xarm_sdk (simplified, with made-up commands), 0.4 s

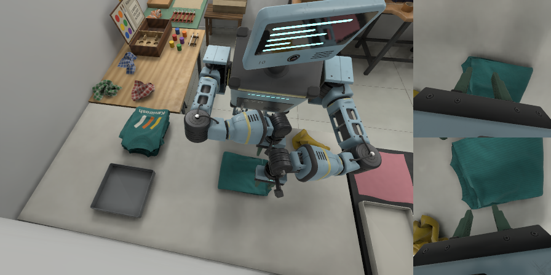R 351 30 905, 11 -6 -99, 0 -100 6, 43. L 498 34 903, 9 -6 -99, 1 -100 7, 43. Base. Camera 801 -119 1741, -50 -13 -86, -20 98 -3
right.set_servo_cartesian([350.9, 30.2, 905.5, 176.5, -6.0, 0.4])
right.set_gripper_position(334)
left.set_servo_cartesian([497.6, 34.3, 903.1, 176.2, -4.9, 1.2])
left.set_gripper_position(334)
base.move(0.0, 0.0, 0.0)

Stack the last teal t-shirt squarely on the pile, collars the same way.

right.set_servo_cartesian([351.3, 8.3, 918.7, 179.8, -6.5, 0.0])
left.set_servo_cartesian([498.0, 11.7, 916.3, 179.3, -5.7, 1.4])
base.move(0.0, -0.1, 0.0)
